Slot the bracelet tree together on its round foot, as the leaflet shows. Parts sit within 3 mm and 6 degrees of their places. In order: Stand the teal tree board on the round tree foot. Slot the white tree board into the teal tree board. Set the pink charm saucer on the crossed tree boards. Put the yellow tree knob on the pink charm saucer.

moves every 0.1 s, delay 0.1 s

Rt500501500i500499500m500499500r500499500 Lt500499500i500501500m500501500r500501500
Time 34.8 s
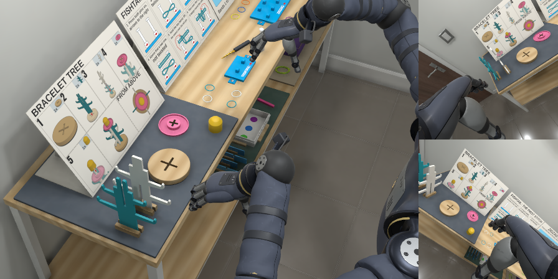C548 R541747539500600500408500540096t515488623i521606624m504606625r487607622l472604602e620735576 L508765440500600500592500461096t515512623i521394624m504394625r487393622l472396602e519742354

R494505502500499500500t500509501i500491501m500491500r500491500l500493504 L494500503500505501500t500491501i500509501m500509500r500509500l500507504
R484512505500498500500t500511501i500487501m500488500r500488500l500491505 L484500508499513502500t500489501i500513501m500512500r500512500l500509505
R473521508500496500500t500515501i500486501m500488500r500488500l501491504 L476500511499519503500t500485501i500514501m500512500r500512500l500509504
R465527511500495500500t500513500i500488500m500488500r500488500l501490504 L472500513499522504500t500487500i500512500m500512500r500512500l501510504
R461530512500494500500t500513500i500488500m500488500r500488500l500492503 L471500514499523505500t500487500i500512500m500512500r500512500l501508503
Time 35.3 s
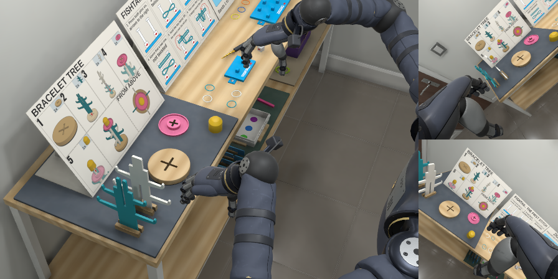C548 R533754542500600500406500535076t515501624i521591626m504594625r488594622l472595607e617738575 L500765444497600499581502442076t515499624i521409626m504406625r488406622l472405607e520743353

R461531512500494500500t500513500i500489500m500488500r500488500l500490502 L471500514499523505500t500487500i500511500m500512500r500512500l500513502
R461531512500494501500t500506500i500495500m500490500r500490500l500494500 L471500514499523505500t500487500i500512500m500512500r500512500l500513501
R460531512500494501500t500504500i500495500m500495500r500495500l500496500e481512494 L471500514499523505500t500489500i500512500m500512500r500512500
R460532512501495501500t500498500i500499500m500500499r500497500l500496500e479511492 L471500513499523504500t500491500i500506500m500511500r500511500l500509499
R460531512501495501500t500510499i500493499m500498499l500496500e479511491 L471500513499524504500t500498500i500505500m500505500r500505500l500503499
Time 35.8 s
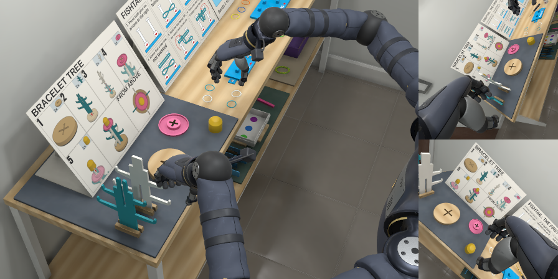C548 R511771549501600500403501525050t515514624i521579626m504579625r488579622l472584609e607745572 L483765451488599499548505412038t515480624i521427626m504425625r488425622l473422610e518746357

R460531512500494501500t500502500i500499500m500498500 L471500513499524505500t500498500m500504500r500503500l500504500
R460530513500494501500t501511499i500494499m500496500 L471500513499523505500t500497499i500504499l500502500
R461530513500494501500t500497500i500502500m500499500 L471499514499523505500t501486497i500508498m500505499
R461531512500494501500i500502500 L471500513499523505500t500496499i500503499m500501499r500501500e491497531
R462533511501495501500m500501501 L471500513498524505500t501489498i500505499m500503499e493494534
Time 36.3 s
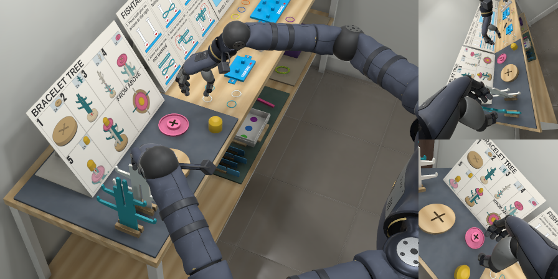C548 R489788555501600500401501513041t515520624i521575625m504577625r488578622l473580609e593752565 L467765459481598504504505400022t516471623i521435624m504432625r488430622l472428609e513748369

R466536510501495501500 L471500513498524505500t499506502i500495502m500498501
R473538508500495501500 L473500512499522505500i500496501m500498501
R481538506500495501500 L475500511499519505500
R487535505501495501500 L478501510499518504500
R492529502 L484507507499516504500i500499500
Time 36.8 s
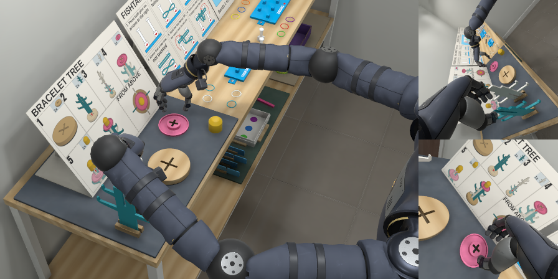C548 R474809559501600500400501503046t515516624i521577625m504578626r488578622l473580609e577759551 L451765466476596511463502407028t515475625i521431625m504431625r488430622l472428609e510743392

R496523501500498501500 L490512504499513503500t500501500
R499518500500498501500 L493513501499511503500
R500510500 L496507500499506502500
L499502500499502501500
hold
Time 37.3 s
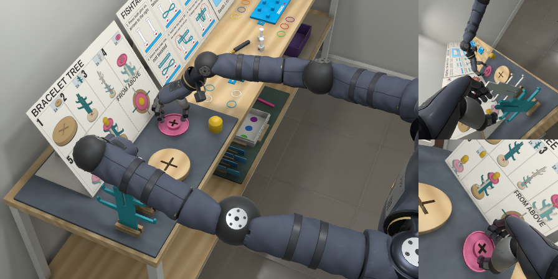C548 R472819560500600500400500500046t515516624i521577625m504578626r488578622l473580609e573764545 L447770468475596515446499416030t515476625i521431625m504431625r488430622l472428609e513736411

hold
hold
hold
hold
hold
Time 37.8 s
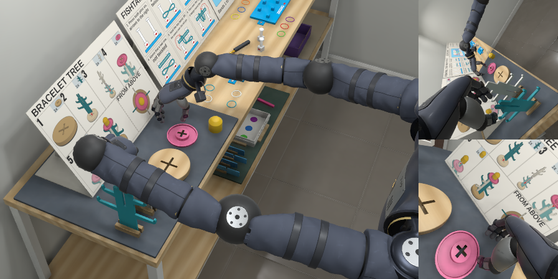C548 R472819560500600500400500500046t515516624i521577625m504578626r488578622l473580609e573764545 L447770468475596515445498416030t515476625i521431625m504431625r488430622l472428609e513736412

R507499490
R514499479
R518499476e522504523
R517499477e518500518
R511499485
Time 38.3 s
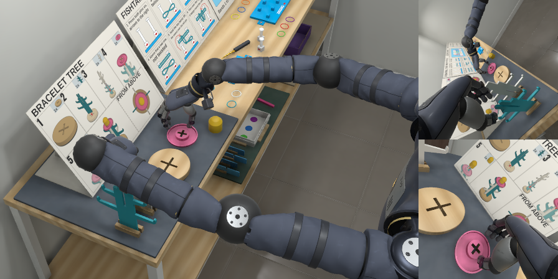C548 R478818552500600501400500500046t515516624i521577625m504578626r488578622l473580609e581766553 L447770468475596514445498416030t515476625i521431625m504431625r488430622l472428609e513736412

hold
hold
hold
R500500500
R500502500 L501501500
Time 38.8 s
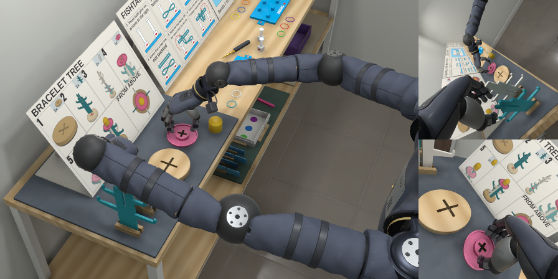C548 R480818549500600500400500500046t515516624i521577625m504578626r488578622l473580609e584766555 L447770468475596514445498416030t515476625i521431625m504431625r488430622l472428609e513736412

R500504500 L501503500
R500505500 L501504500
R500505500 L502504500
R500506500 L502503500
R500506499 L501503500
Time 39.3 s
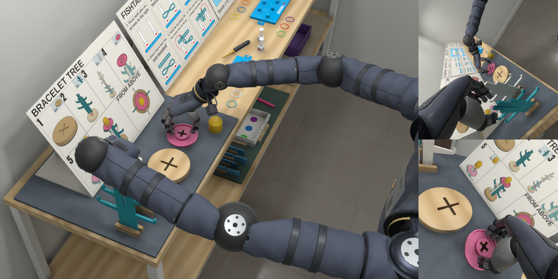C548 R480821549500600500400500500046t515516624i521577625m504578626r488578622l473580609e583767555 L448772468475596514445498416030t515476625i521431625m504431625r488430622l472428609e512739409

R500505499 L501505501
R500506500 L500506500
R500506500 L500505500
R500505500 L500504500
R500505500 L500505500
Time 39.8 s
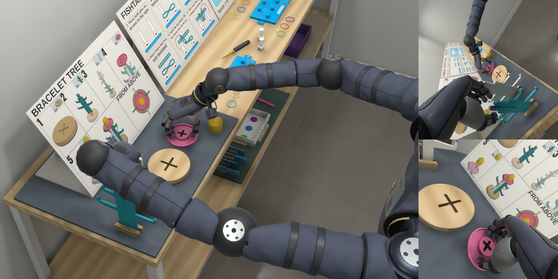C548 R480824549500600500400500500046t515516624i521577625m504577626r488578622l473580609e583768554 L448774468475596514445498416030t515476625i521431625m504431625r488430622l472428609e512741408

R501506500 L500505499
R500500500 L500499500
hold
hold
hold
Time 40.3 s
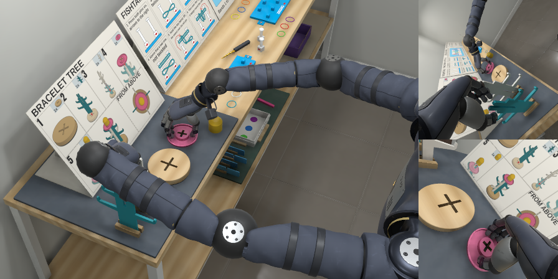C548 R479824549500600500400500500046t515516624i521577625m504577625r488578622l473580609e583768554 L448775468475596514445498416030t515476625i521431625m504431625r488430622l472428609e511742407

Rm500501500
hold
Rt500503500i500497500m500496499r500496500l500497500 L500501500t500496500i500503500m500504500r500503500l500503500
R501500501t500510500i500490500m500495500r500495500l500490500 L500511500t500494500i500505500m500505500r500505500l500505500
R500500502i500493500r500495500l500495500 L500523499m500505500r500505500l500505500
Rt500504500i500495500m500496500r500495500l500495500 L499532499t500495500i500505500m500505500r500505500l500505500
Rt500498500i500501500m500495500r500495500l500497500 L499536500t500495500i500505500m500505500r500505500l500505500
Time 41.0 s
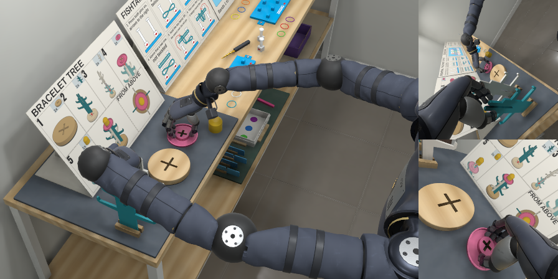C548 R480824549500600500400500500038t515520624i521572626m504573625r488574622l472573609e583769554 L448780468475596514445498416021t515471625i521435625m504435625r488434622l472432609e511745406

Rt501513497i500492498m500497499r500494500l500496500 L500534501500501500500t500495500i500505500m500505500r500505500l500505500
Rt503530491i499484496m500494498r500496500 L500529500t500495500i500505500m500506500r500505500l500505500
Rt504544483i499477493m500491496 L500517500t500495500i500505500m500505500r500505500l500505500
Rt504541483m500489496 Lt500495500i500505500m500506500r500505500l500505500
Ri499476493m501487496r500499500l500499500 Lt500495500i500505500m500506500r500505500l500505500
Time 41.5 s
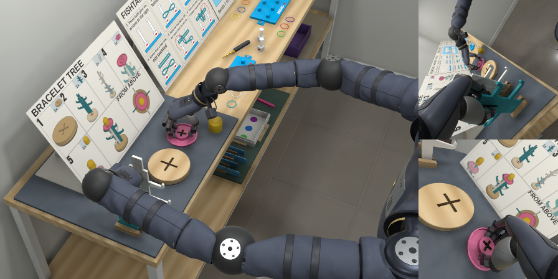C548 R479824550500600500400500500034t515523624i521572625m504573625r488567622l472569609e583768554 L448796468475596514445498417006t515464625i521442625m504443626r488442622l472440609e511754405

Rt505539484i499475492m501486496l500498500 L500500500t500498499i500501499m500501499r500506500l500506500
Rt504532489i499478494m501487497 Lt502484494i499508497m500503498
Rt503525492i499482495m500489497 Lt504469485i499515493m500506496
Rt503523493i499483496m500490497 Lt506460476i499522489m501510494
Rt503521494i499485496m500491497 Lt505462477m501510494r501507497
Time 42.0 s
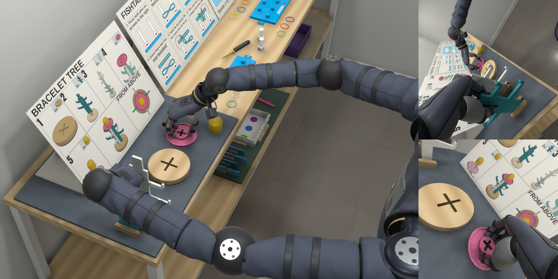C548 R479824550500600500400500500034t515524624i522572625m504573626r488566622l472567609e583768554 L448796468475596515445498417001t515461624i521444625m504446625r487448622l472447609e511754405

Rt502520495i499486497m501492498 Lt505462478i499522489m501511494l500501500
Rt502521495 Lt504463479r501508496
R500499500t502524493i498484496m501491498 L501498501
R500490500t503526492 L501489500
R501477500i499483496m500491497 L501478500
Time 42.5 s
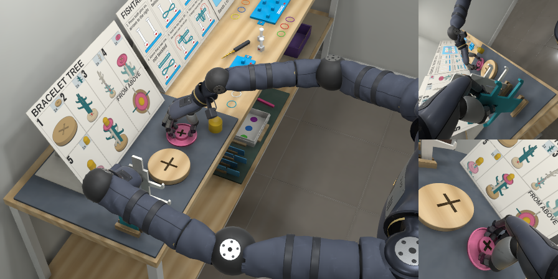C548 R479824550500600500400500500035t515523624i522572626m504573625r488566622l472567609e583768554 L448796468475596514445498417000t516460624i520445625m504446625r487449622l472448609e511754405

R504465504t503527492 L504471499501498500500
R507460510500502500500m500490497 L509469497500495500500
R513467520500505500500 L514473493500490500500e496500462
R519479527500508500500 L520479492500486500500
R520487529500509499500t503528491i498482495 L525481491500484499500
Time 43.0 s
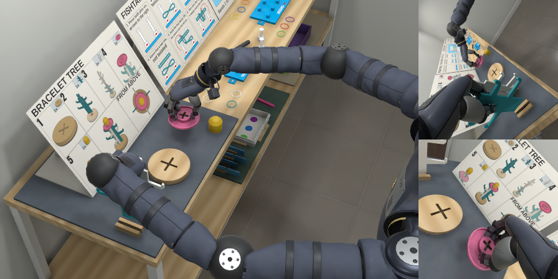C548 R482807554500600500400500504034t515523624i522571626m503573625r488566622l472567609e587762559 L451782466473595512452498413000t517459624i520444625m504447625r487451621l472448609e510751396

R518490525500507499500t502525492i498484495m501491497 L527480492500483499500
R512493517500505500500 L528480493501482500500
L529480494501482500500t502463479i500523489m500510495r501505498
Rt502527492i500483496 L530481500500482499500
Rt502528491i500482495m501490497 L530483509500482499500
